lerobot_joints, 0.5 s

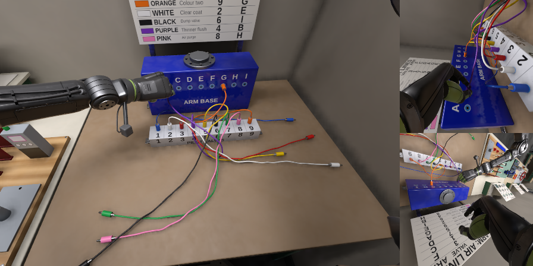R joints 128 13 -93 26 120 -93 -122, 632 -162 479, 80 -1 -60, -39 74 -54, 15, tips 15 26 124, 15 69 126, 6 44 74, -10 40 66, -22 39 59. L joints 98 39 -111 95 68 -6 -21, 610 51 129, 72 -18 -67, 0 97 -26, 1, tips 14 -36 124, 16 -58 126, 7 -45 63, -10 -42 56, -22 -42 51. Torso joints 389. Base. Head -6 49. Camera 101 -7 505, 65 -7 -75, -10 -99 0
{"right_j1.pos": 127.9, "right_j2.pos": 13.3, "right_j3.pos": -92.9, "right_j4.pos": 26.2, "right_j5.pos": 120.3, "right_j6.pos": -93.0, "right_j7.pos": -122.1, "right_grip.pos": 16, "right_thumb_x.pos": 14.7, "right_thumb_y.pos": 26.0, "right_thumb_z.pos": 124.3, "right_index_x.pos": 15.3, "right_index_y.pos": 69.0, "right_index_z.pos": 126.0, "right_middle_x.pos": 6.2, "right_middle_y.pos": 43.6, "right_middle_z.pos": 74.1, "right_ring_x.pos": -9.7, "right_ring_y.pos": 39.9, "right_ring_z.pos": 65.8, "right_little_x.pos": -21.7, "right_little_y.pos": 39.1, "right_little_z.pos": 59.2, "left_j1.pos": 98.2, "left_j2.pos": 39.3, "left_j3.pos": -111.4, "left_j4.pos": 95.5, "left_j5.pos": 68.0, "left_j6.pos": -6.1, "left_j7.pos": -21.2, "left_grip.pos": 1, "left_thumb_x.pos": 14.2, "left_thumb_y.pos": -35.7, "left_thumb_z.pos": 124.1, "left_index_x.pos": 15.8, "left_index_y.pos": -57.7, "left_index_z.pos": 125.5, "left_middle_x.pos": 6.7, "left_middle_y.pos": -44.9, "left_middle_z.pos": 63.0, "left_ring_x.pos": -9.8, "left_ring_y.pos": -42.2, "left_ring_z.pos": 56.0, "left_little_x.pos": -22.0, "left_little_y.pos": -42.0, "left_little_z.pos": 50.8, "t1.pos": 389.3, "forward.pos": 0.0, "left.pos": 0.0, "turn_left.pos": 0.0, "pan.pos": -5.9, "tilt.pos": 48.8}

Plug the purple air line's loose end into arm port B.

{"right_j1.pos": 127.9, "right_j2.pos": 13.3, "right_j3.pos": -92.9, "right_j4.pos": 26.1, "right_j5.pos": 120.3, "right_j6.pos": -93.0, "right_j7.pos": -122.2, "right_grip.pos": 16, "right_thumb_x.pos": 14.7, "right_thumb_y.pos": 26.1, "right_thumb_z.pos": 124.3, "right_index_x.pos": 15.6, "right_index_y.pos": 68.9, "right_index_z.pos": 125.7, "right_middle_x.pos": 6.2, "right_middle_y.pos": 43.2, "right_middle_z.pos": 74.1, "right_ring_x.pos": -9.7, "right_ring_y.pos": 39.9, "right_ring_z.pos": 65.8, "right_little_x.pos": -21.6, "right_little_y.pos": 39.0, "right_little_z.pos": 59.1, "left_j1.pos": 103.8, "left_j2.pos": 35.7, "left_j3.pos": -120.2, "left_j4.pos": 92.2, "left_j5.pos": 73.4, "left_j6.pos": 0.0, "left_j7.pos": -21.5, "left_grip.pos": 0, "left_thumb_x.pos": 18.8, "left_thumb_y.pos": -64.7, "left_thumb_z.pos": 111.3, "left_index_x.pos": 21.2, "left_index_y.pos": -30.2, "left_index_z.pos": 112.5, "left_middle_x.pos": 6.6, "left_middle_y.pos": -44.9, "left_middle_z.pos": 62.9, "left_ring_x.pos": -9.9, "left_ring_y.pos": -42.4, "left_ring_z.pos": 55.9, "left_little_x.pos": -21.2, "left_little_y.pos": -41.2, "left_little_z.pos": 51.3, "t1.pos": 389.3, "forward.pos": 0.0, "left.pos": 0.0, "turn_left.pos": 0.0, "pan.pos": -5.9, "tilt.pos": 48.8}
